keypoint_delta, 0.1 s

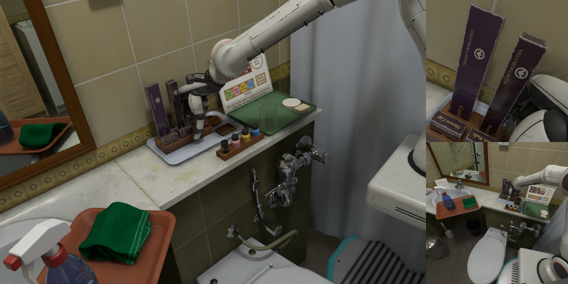R -144 546 911, -22 96 -16, -60 -1 80, 45, tips 21 21 177, 21 111 178, 9 63 90, -14 60 80, -31 60 72. Base. Camera 577, -6 55 83, 99 12 0

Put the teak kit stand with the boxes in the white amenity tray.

R500500500506501492494500508t500494500i500507500m500498509r500497508l500498504 B500500500
